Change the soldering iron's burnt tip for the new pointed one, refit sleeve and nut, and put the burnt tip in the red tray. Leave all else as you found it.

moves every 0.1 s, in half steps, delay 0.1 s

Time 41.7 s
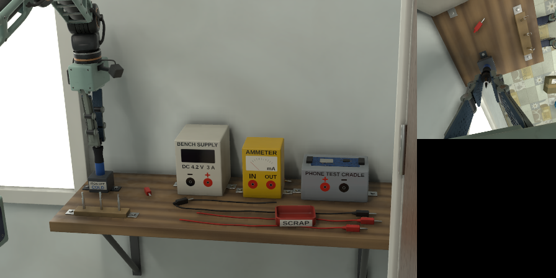C519 R426632642500600501481501402020e421530560

R500504497499396499500
R500504497499394499500e524518496
R500504497497394500500
R500504497497400500500
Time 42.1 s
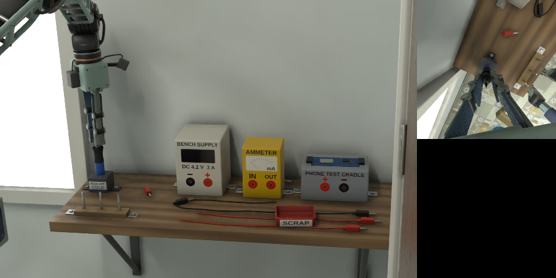C519 R426632642500600501566500425020e427534558

R500504497499438499500
R500504497499480499500
R500504497499496499490
hold
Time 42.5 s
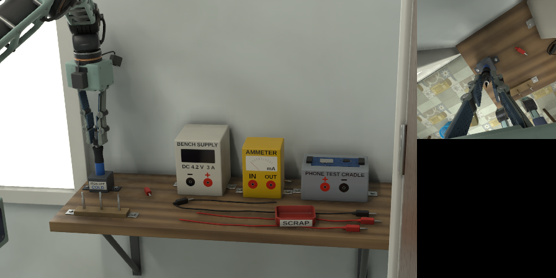C519 R426632642500600501589500455020e429535558

hold
hold
hold
R500504497497504500510
R500504497499512501500
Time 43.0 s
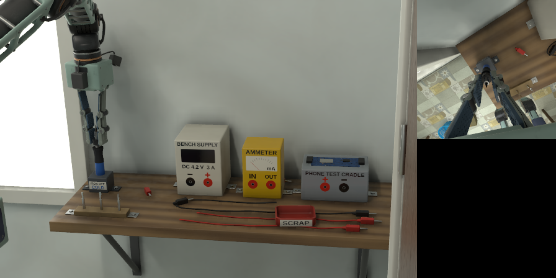C519 R426632642500600500589500455023e429535558

R500502500500548500500
R499500501500586500500
R499500501500604500500
R500500500501606501500
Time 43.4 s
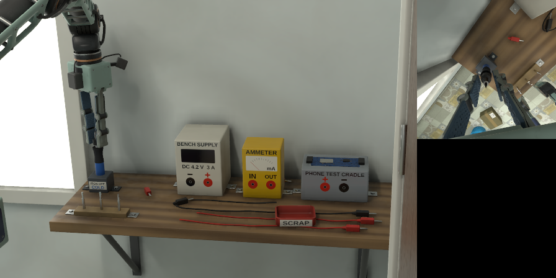C519 R426633642500600500561500421030e427534559

R500498500503604500500
R500498500500606500500
R499500501500604500500
R501500501501606501500
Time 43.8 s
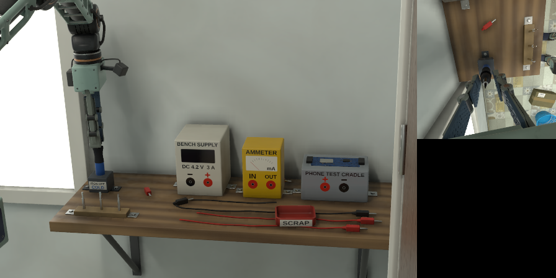C519 R426632642500600500486500401030e422531560

R500500500501606501500e486492503
R500500500500606500500
R500500500500604500500
R500498500503606500500
